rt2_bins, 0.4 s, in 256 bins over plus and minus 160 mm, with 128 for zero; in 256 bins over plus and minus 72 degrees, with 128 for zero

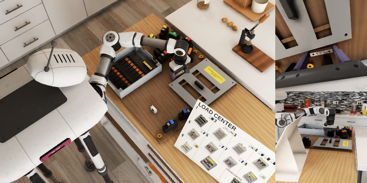R 751 -82 27, 0 0 -100, -100 9 0, 76. Base. Camera -8 -806 1476, 30 45 -84, 78 -62 -6

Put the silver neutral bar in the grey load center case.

0 128 128 132 128 128 128 118 128 128 128
